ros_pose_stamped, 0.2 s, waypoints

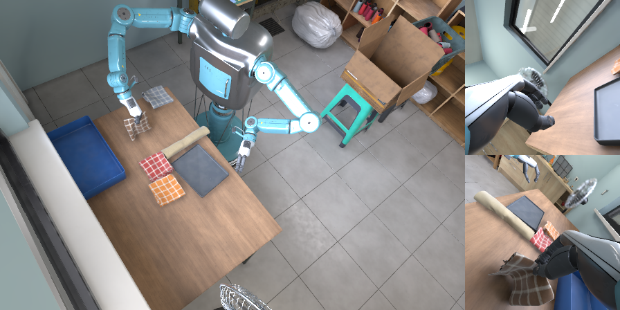R 547 -153 138, 0 0 -100, 31 95 0, 0, tips 14 36 126, 21 49 125, 4 50 125. L 426 379 114, 59 26 -77, -70 -31 -64, 28, tips 15 -25 125, 21 -68 125, 4 -68 125. Base. Camera 1124 619 1505, -46 -19 -87, -59 80 13
right_pose: {position: {x: 0.5475, y: -0.1533, z: 0.1377}, orientation: {x: -0.158, y: -0.987, z: 0.001, w: 0.001}}
right_gripper: {position: 0.0000}
right_thumb: {thumb_x: 0.0140, thumb_y: 0.0362, thumb_z: 0.1255}
right_index: {index_x: 0.0208, index_y: 0.0491, index_z: 0.1251}
right_middle: {middle_x: 0.0043, middle_y: 0.0500, middle_z: 0.1250}
left_pose: {position: {x: 0.4264, y: 0.3786, z: 0.1137}, orientation: {x: -0.788, y: 0.513, z: -0.186, w: 0.285}}
left_gripper: {position: 0.0279}
left_thumb: {thumb_x: 0.0146, thumb_y: -0.0254, thumb_z: 0.1245}
left_index: {index_x: 0.0209, index_y: -0.0682, index_z: 0.1251}
left_middle: {middle_x: 0.0042, middle_y: -0.0684, middle_z: 0.1252}
base: {forward: 0.0000, left: 0.0000, turn_left: 0.000}

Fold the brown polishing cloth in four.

right_pose: {position: {x: 0.5434, y: -0.1571, z: 0.1240}, orientation: {x: -0.158, y: -0.987, z: 0.002, w: 0.001}}
right_thumb: {thumb_x: 0.0176, thumb_y: 0.0626, thumb_z: 0.1155}
right_index: {index_x: 0.0193, index_y: 0.0345, index_z: 0.1187}
right_middle: {middle_x: 0.0048, middle_y: 0.0449, middle_z: 0.1220}
left_pose: {position: {x: 0.4264, y: 0.3787, z: 0.1137}, orientation: {x: -0.786, y: 0.515, z: -0.186, w: 0.287}}
left_gripper: {position: 0.0282}
left_thumb: {thumb_x: 0.0148, thumb_y: -0.0248, thumb_z: 0.1245}
left_index: {index_x: 0.0208, index_y: -0.0683, index_z: 0.1251}
left_middle: {middle_x: 0.0042, middle_y: -0.0685, middle_z: 0.1251}
base: {forward: -0.0001, left: 0.0000, turn_left: 0.000}
